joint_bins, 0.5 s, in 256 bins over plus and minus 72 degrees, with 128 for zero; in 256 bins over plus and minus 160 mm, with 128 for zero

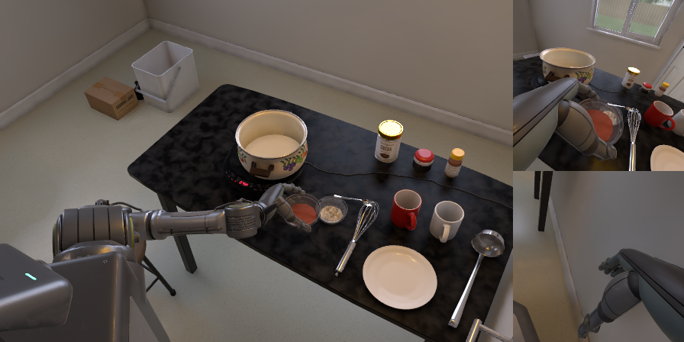R joints -10 -6 53 -18 -7 12, 345 -192 440, 0 0 -100, 100 0 0, 114, tips 18 -13 147, 25 124 148, 5 125 149, -15 125 145, -33 123 122. L joints -18 41 123 -8 -70 123, 472 577 906, 70 -6 -71, -8 -100 0, 102, tips 17 3 148, 25 -118 149, 5 -115 149, -15 -110 145, -33 -111 128. Torso joints 821. Camera 293 -176 1911, 6 68 -73, 98 -17 -8

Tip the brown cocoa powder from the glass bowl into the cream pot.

129 128 126 124 129 132 255 128 128 128 128 128 128 128 128 128 128 128 128 128 128 128 128 127 127 127 129 128 194 128 128 128 128 128 128 128 128 128 128 128 128 128 128 128 165
